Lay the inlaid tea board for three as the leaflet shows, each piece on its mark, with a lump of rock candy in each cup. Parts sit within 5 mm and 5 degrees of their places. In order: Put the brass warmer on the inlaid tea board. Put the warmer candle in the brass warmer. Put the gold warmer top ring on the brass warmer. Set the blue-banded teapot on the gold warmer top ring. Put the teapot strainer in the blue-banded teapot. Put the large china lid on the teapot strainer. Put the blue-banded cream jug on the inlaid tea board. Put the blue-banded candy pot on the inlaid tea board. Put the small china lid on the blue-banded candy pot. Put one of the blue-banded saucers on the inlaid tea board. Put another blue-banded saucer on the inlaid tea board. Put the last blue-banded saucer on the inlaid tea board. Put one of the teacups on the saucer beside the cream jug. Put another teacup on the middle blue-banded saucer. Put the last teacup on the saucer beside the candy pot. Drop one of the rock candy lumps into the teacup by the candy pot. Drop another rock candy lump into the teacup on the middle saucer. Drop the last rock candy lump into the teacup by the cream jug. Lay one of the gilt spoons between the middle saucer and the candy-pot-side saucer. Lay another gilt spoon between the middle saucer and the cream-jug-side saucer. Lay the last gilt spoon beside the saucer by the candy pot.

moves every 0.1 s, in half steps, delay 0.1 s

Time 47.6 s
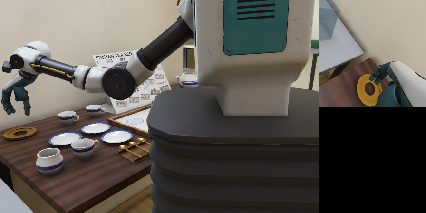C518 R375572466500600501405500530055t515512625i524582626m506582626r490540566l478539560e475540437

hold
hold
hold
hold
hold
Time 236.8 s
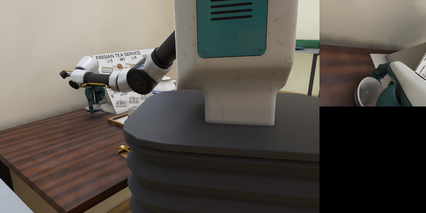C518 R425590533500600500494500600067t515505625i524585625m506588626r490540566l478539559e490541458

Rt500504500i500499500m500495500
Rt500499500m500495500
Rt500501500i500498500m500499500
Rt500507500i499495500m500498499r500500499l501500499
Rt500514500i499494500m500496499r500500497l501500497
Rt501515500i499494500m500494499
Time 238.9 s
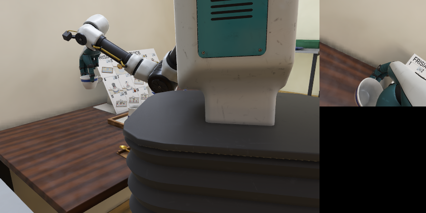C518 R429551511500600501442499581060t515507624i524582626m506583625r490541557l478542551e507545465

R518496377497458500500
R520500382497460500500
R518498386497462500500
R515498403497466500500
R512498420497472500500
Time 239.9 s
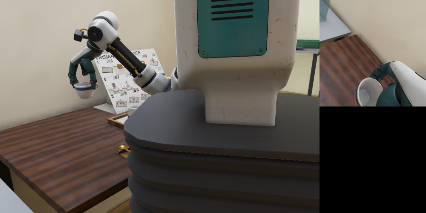C518 R435551473500600500412500547060t515507624i524582626m506583625r490542556l478542551e514557452

hold
hold
R499498496
hold
R499498496
hold
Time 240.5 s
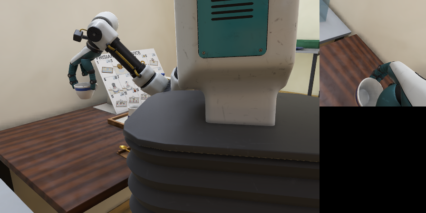C518 R435551472501600500412501547060t515507624i524582626m506583625r490542556l478542551e513557451

hold
hold
B499499500
B497497500
B494495500
B490492500
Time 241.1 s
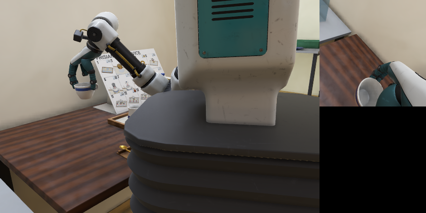C518 R435551473501600500412501547060t515507624i524582626m506583625r490542556l478542551e514557452

B487488500
B483485500
B480483500
B477480500
B474477500
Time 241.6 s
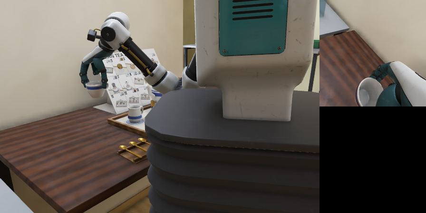C518 R445551478501600500412501547060t515507624i524582626m506583625r490542556l478542551e522557457

B471475500
B469474499
B467471499
B464469500
B462467500
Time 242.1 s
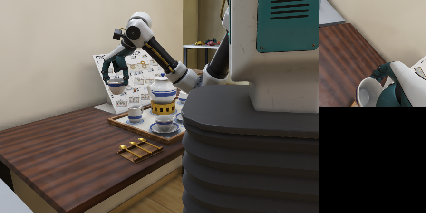C518 R461551487501600500412500547060t515507624i524582626m506583625r490542556l478542551e539557466

B461466500
B460465499
B459464500
B458463500
B457463500
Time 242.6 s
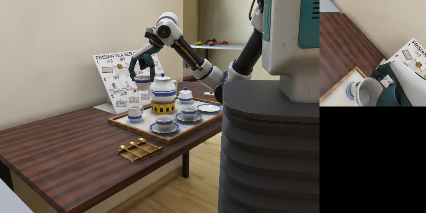C518 R484551500501600500412501547060t515507624i524582626m506583625r490542556l478542551e562557479

B458464499
B458463499
B458463500
R501496499 B459465500
B460466500
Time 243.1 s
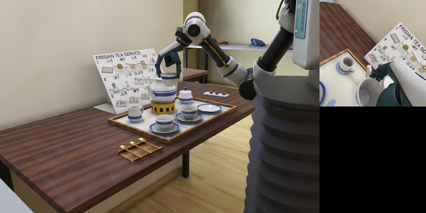C518 R512551515500600500412500547060t515507624i524582626m506583625r490542556l478542551e587557492

B461466500
B463468500
B465469499
B467471499
B469473500
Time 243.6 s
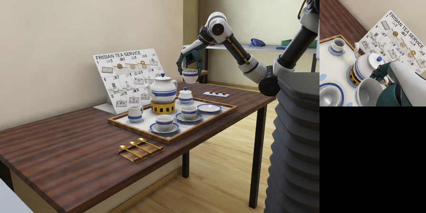C518 R534551528500600500412500547060t515507624i524582626m506583625r490542556l478542551e610557505

Rt502513499m499494499r500501499 B471476500
B474477500
B477480500
B480483500
Rt500513500i500492499 B484486500
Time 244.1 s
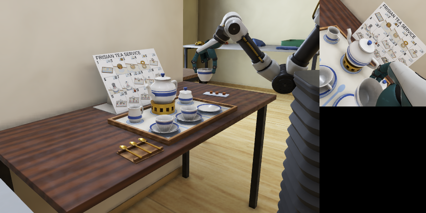C518 R549551536500600500412500547061t516507624i524582626m506583625r490543556l478542551e626558514

B487488500
B491491500
B494495500
B497498500
hold
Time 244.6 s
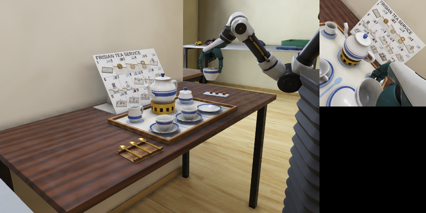C518 R556551540500600500412500547061t515507624i524582625m506583625r490543556l478542551e634558518

hold
Rt499514500i500493500
hold
hold
hold
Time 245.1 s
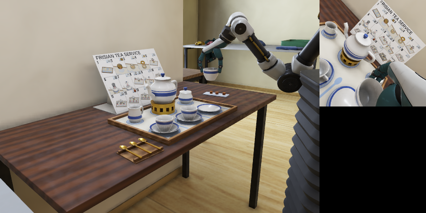C518 R556551540501600500412500547061t514507625i524582625m506583625r490543556l478542551e634557518

hold
R500520497
R500546497
R499578496500498500500t502514499i499493499
R499590496
R499598496
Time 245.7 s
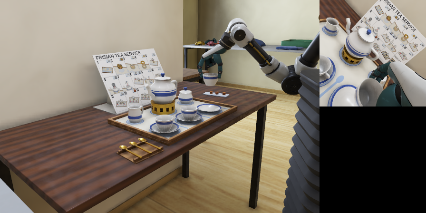C518 R556559540501600500412501547061t514507625i524582625m506583625r490543556l478542551e638560516

R499594496
R499580496501498501500
R500566497
R501550499
R501536499
